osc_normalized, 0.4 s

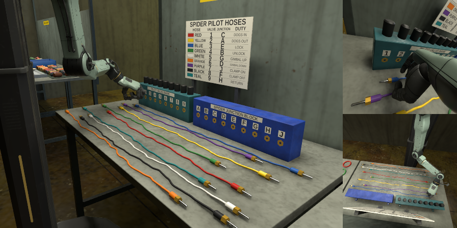R 423 383 48, 14 22 -96, 93 -35 6, 17, tips 22 31 129, 23 81 130, 8 52 90, -13 48 80. Base. Camera 62 -1089 415, 36 89 -29, 93 -38 0

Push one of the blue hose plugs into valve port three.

[0.066, 0.046, -0.143, 0.000, 0.000, 0.000, 0.71, 0.000, 0.000, 0.000, 0.000, 0.000, 0.000, 0.000, 0.000, 0.000, 0.000, 0.000, 0.000, 0.000, 0.000, 0.000]
